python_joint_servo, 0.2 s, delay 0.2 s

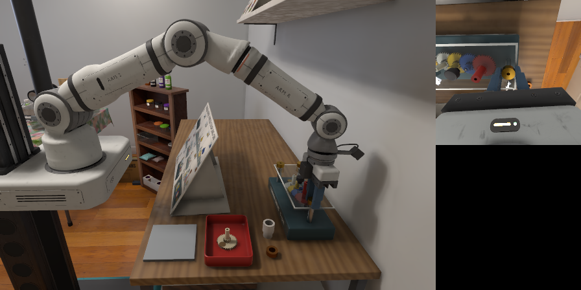R joints 12 59 64 0 58 -15, 739 -137 917, -1 1 -100, 5 -100 -1, 26. Torso joints 568. Base. Camera 459 -706 1324, 4 92 -39, 100 -4 1
arm.servo_j([0.202, 1.035, 1.111, 0.007, 1.004, -0.257])
arm.gripper.move(0.026)
torso.move(0.568)
base.move(0.000, 0.000, 0.000)

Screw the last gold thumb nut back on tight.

arm.servo_j([0.204, 1.032, 1.117, 0.011, 0.996, 0.311])
arm.gripper.move(0.000)
